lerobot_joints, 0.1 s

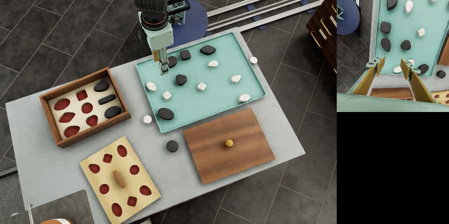R joints 28 36 116 7 22 55, 667 -320 98, 11 -1 -99, 99 1 11, 62. Torso joints 155. Camera 1200 -471 1083, -31 10 -94, 35 94 -2
{"j1.pos": 27.9, "j2.pos": 36.4, "j3.pos": 116.0, "j4.pos": 6.8, "j5.pos": 22.3, "j6.pos": 55.2, "grip.pos": 35, "t1.pos": 155.0}

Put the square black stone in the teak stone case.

{"j1.pos": 24.0, "j2.pos": 35.6, "j3.pos": 119.4, "j4.pos": 4.1, "j5.pos": 22.0, "j6.pos": 62.1, "grip.pos": 35, "t1.pos": 155.0}
